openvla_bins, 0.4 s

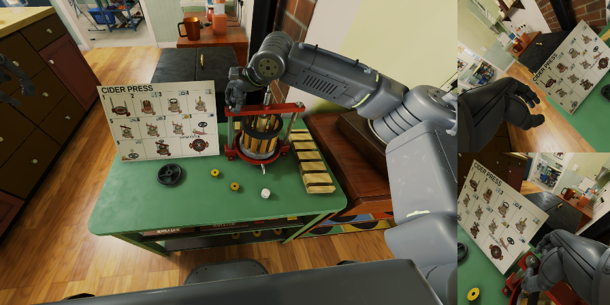R 6 -135 514, -24 73 64, -35 -68 64, 19, tips 13 17 91, 14 61 92, 5 37 59, -9 34 53, -19 34 46. L -439 -119 348, 0 62 79, -10 78 -61, 20, tips 12 -23 105, 20 -55 106, 5 -56 105, -8 -33 56, -18 -33 50. Base. Head -6 52. Camera 540, 0 -62 -78

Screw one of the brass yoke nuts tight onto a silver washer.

128 117 114 128 128 128 59 128 128 128 128 128 128 128 128 129 128 127 129 129 126 130 128 128 128 128 128 128 64 128 128 128 128 128 128 128 128 128 128 128 128 128 128 128 128 128 128 128 128
